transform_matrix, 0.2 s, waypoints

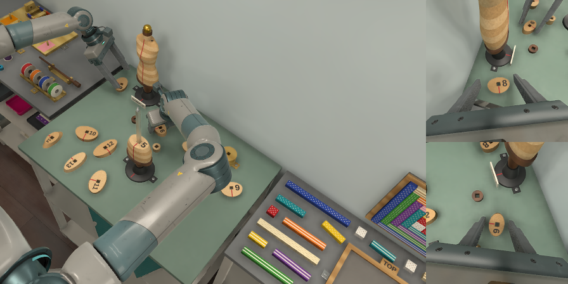R 730 72 19, 16 34 -93, 91 -42 0, 63. L 787 319 56, 20 -47 -86, -92 -40 0, 90. Base. Camera 51 -503 1199, 52 27 -81, 60 -79 13
right matrix: 0.390 0.907 0.158 0.730 0.841 -0.420 0.342 0.072 0.376 0.000 -0.926 0.019; gripper: 0.063
left matrix: 0.343 -0.917 0.202 0.787 -0.786 -0.398 -0.473 0.319 0.515 0.003 -0.857 0.056; gripper: 0.090
base: 0.000 0.000 0.000

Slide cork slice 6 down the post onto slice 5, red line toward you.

right matrix: 0.390 0.907 0.159 0.730 0.840 -0.421 0.341 0.072 0.377 0.001 -0.926 0.016
